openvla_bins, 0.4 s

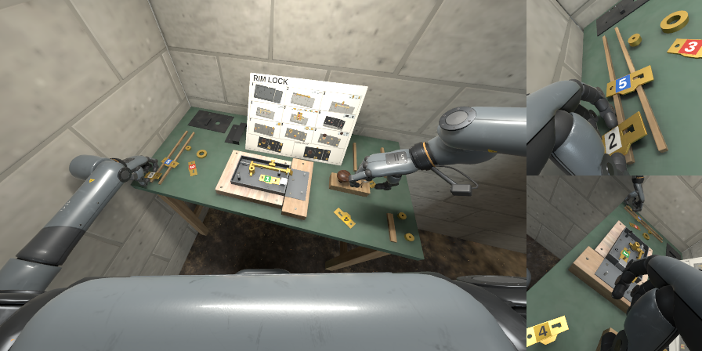R 299 30 513, 0 53 85, -97 -21 13, 26, tips 17 17 108, 27 75 109, 6 44 75, -13 40 66. L -453 2 712, 2 55 83, -6 83 -55, 18, tips 18 -21 107, 26 -69 110, 6 -44 75, -13 -41 66. Base. Camera 1453, 0 -55 -84

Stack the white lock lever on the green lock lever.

128 128 128 128 128 128 68 128 128 128 128 128 128 128 128 128 128 128 128 128 128 128 128 128 128 6 128 125 127 128 131 127 128 128 126 128 128 126 128 128 128
